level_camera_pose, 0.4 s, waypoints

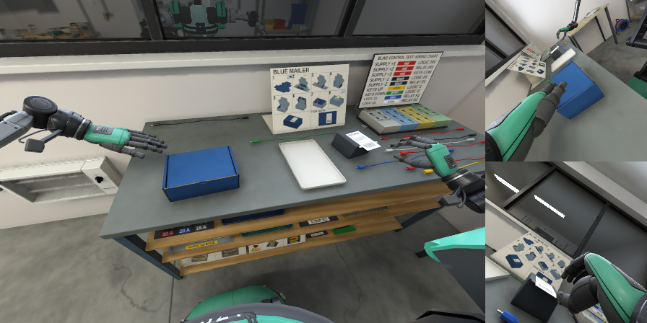R 564 377 430, -31 50 81, -18 -87 47, 25, tips 15 27 124, 21 67 125, 4 68 125, -12 68 122, -28 70 109. L -346 380 367, 12 99 3, -96 13 -25, 30, tips 56 -104 75, 27 -143 97, 4 -154 102, -18 -145 98, -40 -123 85. Base. Head -12 41. Camera 496, 1 72 70, 100 -2 0
R641594357469550581482413547025t500500500i500500500m500500500r500500500l500500500 L413595342512599503404513475030t500500500i500500500m500500500r500500500l500500500 B500500500 E500500

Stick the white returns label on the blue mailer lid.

R636603367469551580482414547026 L413595342512599503404513475029m500501501r500501501
